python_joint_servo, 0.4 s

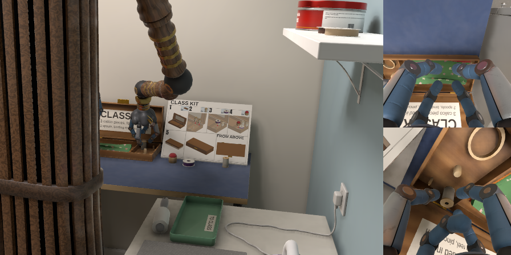R joints 19 37 -73 66 26 -65 -43, 751 -7 67, 30 9 -95, -1 100 9, 45, tips 0 -33 179, 37 0 178, -1 32 179, 26 0 113. L joints 72 34 -106 114 27 -96 4, 547 192 179, 14 1 -99, -77 63 -10, 34, tips 0 27 179, 27 0 179, 0 -27 179, -27 0 179. Torso joints 572. Base. Camera -1178 -740 673, 94 24 -25, 26 -97 4
right.servo_j([0.330, 0.637, -1.268, 1.159, 0.454, -1.127, -0.755])
right.gripper.move(0.045)
right.move_thumb(0.000, -0.033, 0.179)
right.move_index(0.037, 0.000, 0.178)
right.move_middle(-0.001, 0.032, 0.179)
right.move_ring(0.026, 0.000, 0.113)
left.servo_j([1.259, 0.591, -1.843, 1.990, 0.474, -1.679, 0.072])
left.gripper.move(0.034)
left.move_thumb(0.000, 0.027, 0.179)
left.move_index(0.027, 0.000, 0.179)
left.move_middle(0.000, -0.027, 0.179)
left.move_ring(-0.027, 0.000, 0.179)
torso.move(0.572)
base.move(0.000, 0.000, 0.000)

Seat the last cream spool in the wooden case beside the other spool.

right.servo_j([0.539, 0.518, -1.368, 1.443, 0.316, -1.306, -0.656])
right.move_thumb(0.000, -0.032, 0.179)
right.move_middle(-0.001, 0.033, 0.179)
left.move_ring(-0.028, 0.000, 0.179)
